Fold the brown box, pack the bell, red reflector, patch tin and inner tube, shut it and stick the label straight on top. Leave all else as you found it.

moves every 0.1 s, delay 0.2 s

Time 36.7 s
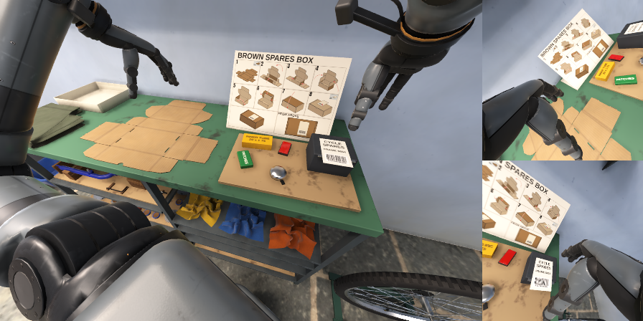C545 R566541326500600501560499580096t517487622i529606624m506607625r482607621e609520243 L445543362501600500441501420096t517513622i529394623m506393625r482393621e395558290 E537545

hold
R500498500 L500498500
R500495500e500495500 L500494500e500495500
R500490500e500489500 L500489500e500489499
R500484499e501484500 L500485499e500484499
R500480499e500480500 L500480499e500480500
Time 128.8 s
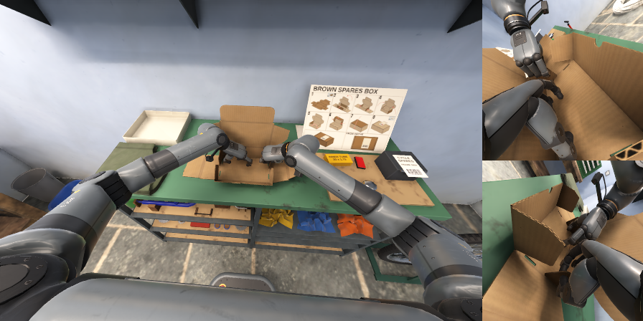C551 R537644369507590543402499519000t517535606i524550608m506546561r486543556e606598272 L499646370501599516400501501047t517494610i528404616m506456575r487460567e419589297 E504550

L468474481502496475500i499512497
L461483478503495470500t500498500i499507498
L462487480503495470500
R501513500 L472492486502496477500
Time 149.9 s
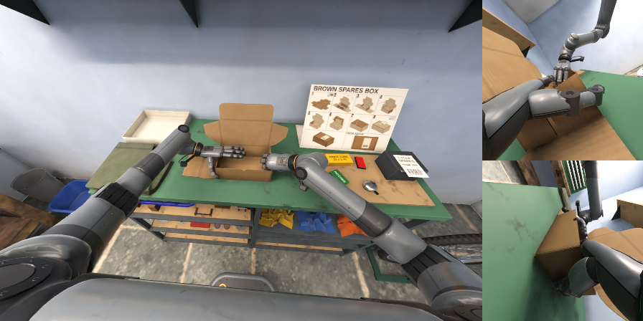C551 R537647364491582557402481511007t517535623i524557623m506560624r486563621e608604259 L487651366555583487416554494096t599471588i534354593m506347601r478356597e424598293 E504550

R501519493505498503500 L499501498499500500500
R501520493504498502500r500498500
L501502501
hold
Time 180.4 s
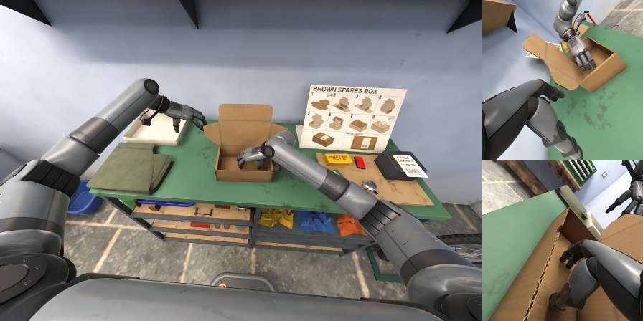C550 R516649366500598520401497517065t515507623i527589625m506586624r484586621e592599284 L450615391504596527402509485096t517513622i529398625m506393625r482394621e402575293 E504550

L506504473
L507503468i501494498
L510503469i501493498
L511503476i501493498
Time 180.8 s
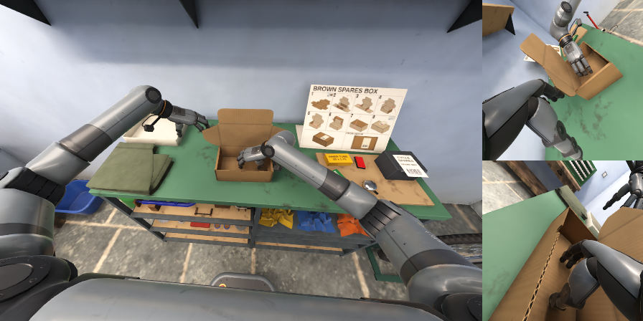C550 R516649366500598520401497517065t515506623i527589625m506586624r484586621e592599284 L453615381504596527402508484096t517513622i529399625m506393625r482394621e397575287 E504550

L512503482
L519503484499499500500i501495498
L526504484499498500500
L527505486499498500500
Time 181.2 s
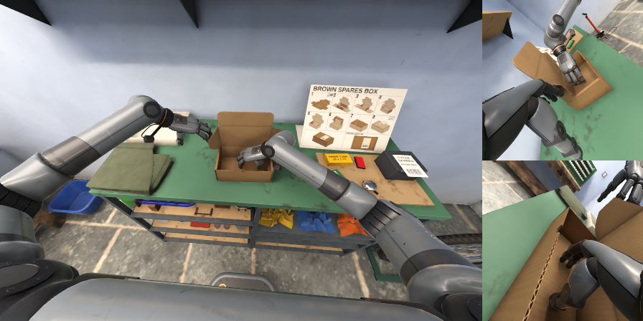C550 R516649366500598520401497517065t515506623i527589625m506586624r484586621e592599284 L459615369504596527402508483096t517513622i529394623m506393625r482394621e391574278 E504550

L525504490500498499500
L527503495500496500500i500502501
L529502500500494500500i500503501m500497499
L529502508500494500500r500498499
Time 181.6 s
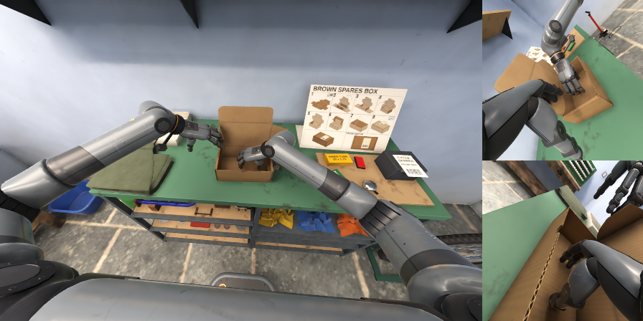C550 R516649366500598520401497517065t515506623i527589625m506586624r484586621e592599284 L471616363502596527403508478096t517513622i529391622m506395625r482395622e392576278 E504550

L524502515499495500500
L518502521499495500500m500501500r500496498
L512503522500496500500m500501500r500495499
L507502515r500495499
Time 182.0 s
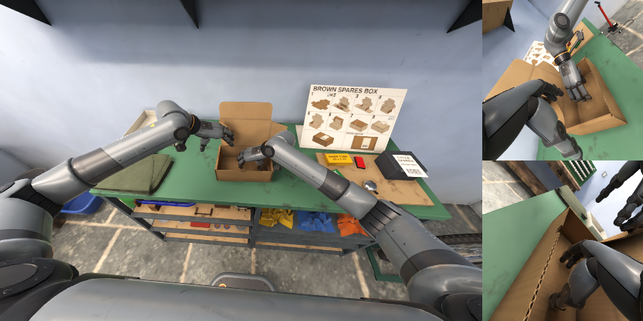C550 R516649366500598520401497517065t515507623i527589625m506586624r484586621e592599284 L481616367500596526405508469096t517513622i529393623m506392624r482396622e398580285 E504550

L502502508500499500500e501497503
Lr500497499
hold
hold
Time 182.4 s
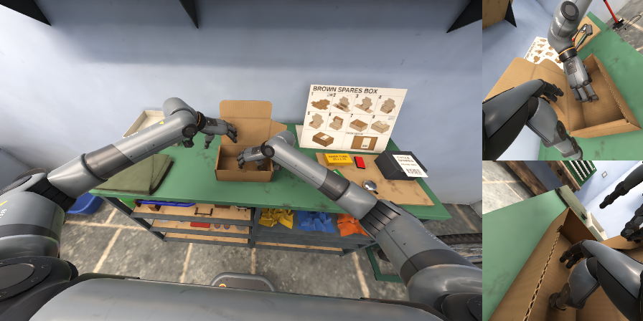C550 R516649366500598520401497517065t515507623i527589625m506586624r484586621e592599284 L482616370499596527406508468096t517513622i529393623m506393624r482392621e399580288 E504550

hold
hold
L500503505r500499499
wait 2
L500503504
Lr500500501
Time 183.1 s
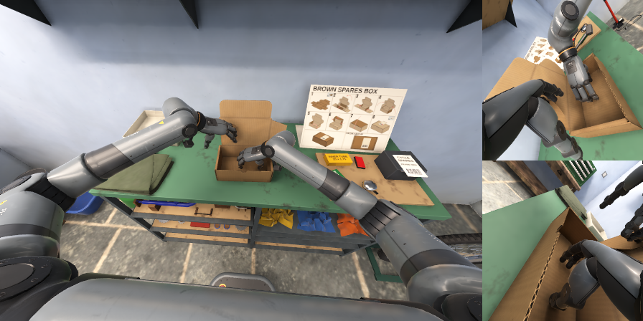C550 R516649366500598520401497517065t515507623i527589625m506586624r484586621e592599284 L482616371499596527406509468096t517513622i529393623m506393624r482392620e399580288 E504550

hold
Rt502501501 L500503503t500491502i499507502m500503500r500504501
Rt502497502i500503501m500504501r500504501 L499503497t500485502i499513502m500508500r501510500
Rt502490501i501510500m500513501r499512501 L499502489t500483501i498516501m500513500r501512500
Rt503486500i501513500m500518500r499515500 L498502481499500501500t500487500i499512500m500512500r501511500
Rt502480497i502518497m500516499r499515499 L498503476t500488500i499510500m500512500r501511500
Rt502481496i502519496r499510499 L498503474499500501500t500493500i500505500m500512500r501511500
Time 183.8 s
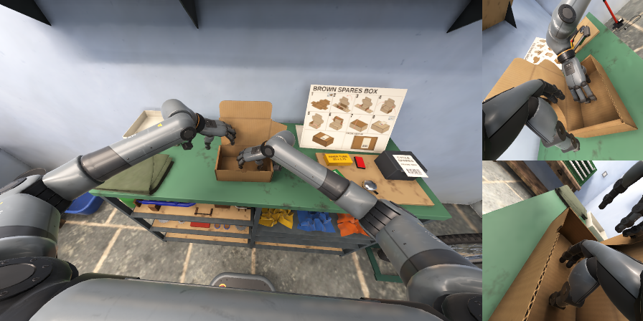C550 R516649366500598520401497517067t515507624i527589626m506591625r483591622e592599284 L482616367499596527406509468079t517499624i528406625m506401624r483402621e398579285 E504550

R502518500t503486496 L497504474t500495500i500505500m500510500r501510500
R505505499t505489497 L499504478i500504500m500505500r500505500
R502490497499499499500t503494498i500504499 L502503483t500498500i500501500m500499500r500503500
R498470496500498499500t502498499 L504504490t500491500i500504500m500501500r500502500
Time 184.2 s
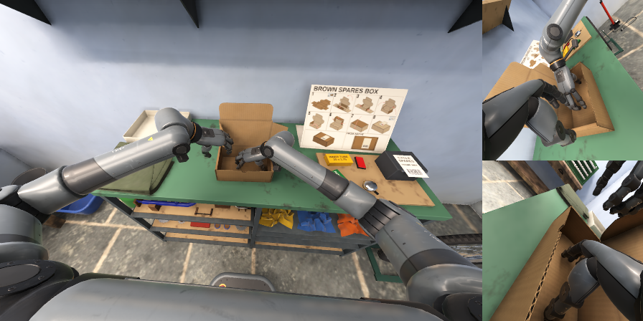C551 R516650365501598519401497517096t516484621i529607623m506609624r482607621e593599283 L481617353498596527406507468055t517488624i527416625m506417624r484417621e392578276 E504550

R495454495500497499500t499504501i500499500 L508507495499500501500t500499500i500501500m500501500
R497453494500497499500t498506502i500498500 L515511505499500502500t500502500i500501500m500502500
R499459495500497500500t498505502 L521514515499500503500
R506470497 L524516521499500503500
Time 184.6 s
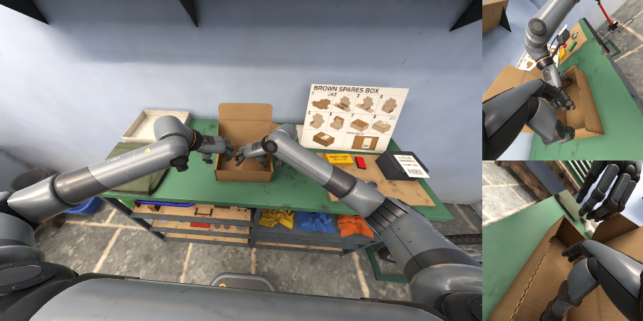C551 R515635363501598519401499513096t518483620i529606623m506607624r482607621e596594285 L484619349497597526406506468049t517484624i527419625m506418624r484419621e394581277 E504550

R512481497 L524517521500500503500
R521482493501500502500 L523520518500500502500r499494500
R529477487503499504500m500510497 L518524516498499503500r499493500
R536473483504497504500m500513496 L511530515r499493500
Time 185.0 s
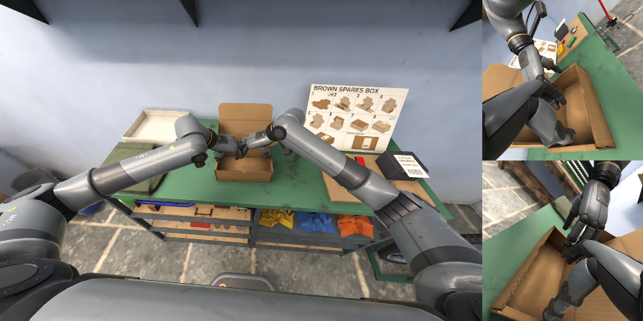C551 R520626362503598518401500514096t517486621i529602625m506599627r482607621e598591284 L492624356494596526405503468051t517487624i527419625m506420624r485424621e401585283 E504550

R541478483504497503500m500513496 L508529514r500498500
R547485493504499502500m500503499 L507526506r500501500
R548489497503500502500m500498501 L504525503
R548492501502500502500 L502524501
